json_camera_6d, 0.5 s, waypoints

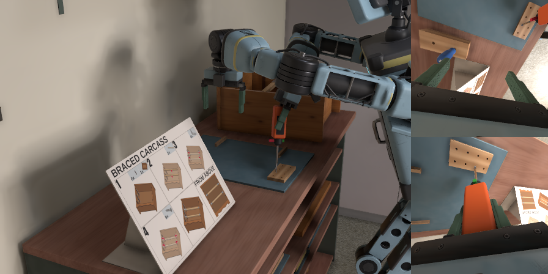R 241 -40 1654, -38 91 14, 6 18 -98, 42. L 56 -96 1558, 1 94 35, 92 13 -38, 110. Base. Camera 750, -2 -93 -36
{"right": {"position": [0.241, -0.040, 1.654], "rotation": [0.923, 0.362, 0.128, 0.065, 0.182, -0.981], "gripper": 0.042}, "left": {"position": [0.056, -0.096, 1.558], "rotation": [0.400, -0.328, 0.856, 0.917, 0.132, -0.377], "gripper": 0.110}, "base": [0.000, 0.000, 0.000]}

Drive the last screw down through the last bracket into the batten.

{"right": {"position": [0.241, -0.038, 1.655], "rotation": [0.923, 0.362, 0.128, 0.064, 0.183, -0.981], "gripper": 0.032}, "left": {"position": [0.056, -0.095, 1.558], "rotation": [0.400, -0.328, 0.856, 0.917, 0.132, -0.377], "gripper": 0.110}, "base": [0.000, 0.000, 0.000]}
